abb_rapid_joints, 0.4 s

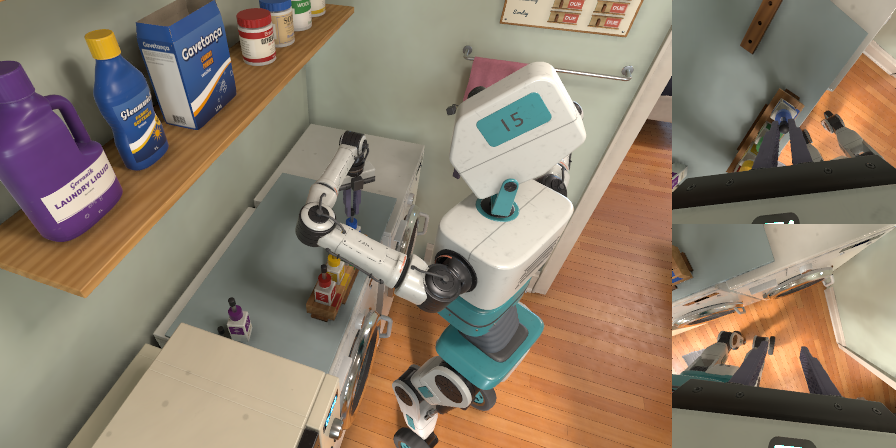R joints 126 67 -96 123 -63 104 -121, 328 -281 240, 0 0 -100, 0 -100 0, 60. L joints 108 27 -93 91 -74 94 -136, 469 101 198, 1 -1 -100, -34 -94 0, 17. Torso joints 362. Base. Camera -233 782 1121, 53 -46 -71, -67 -74 -1
T_ROB_R: MoveAbsJ [125.7,66.9,-96.5,123.1,-63.4,104.2,-121.4], vmax, fine, tool0;
T_ROB_R: g_MoveTo 59.8;
T_ROB_L: MoveAbsJ [108.3,26.8,-93.2,90.8,-73.7,94.4,-135.8], vmax, fine, tool0;
T_ROB_L: g_MoveTo 16.9;
Set_torso [362.1];
Set_base [0.0,0.0,0.0];

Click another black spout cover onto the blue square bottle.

T_ROB_R: MoveAbsJ [125.5,66.6,-96.6,122.7,-63.5,104.1,-121.6], vmax, fine, tool0;
T_ROB_L: MoveAbsJ [107.5,26.8,-95.2,91.2,-74.1,92.2,-136.1], vmax, fine, tool0;
T_ROB_L: g_MoveTo 0.0;
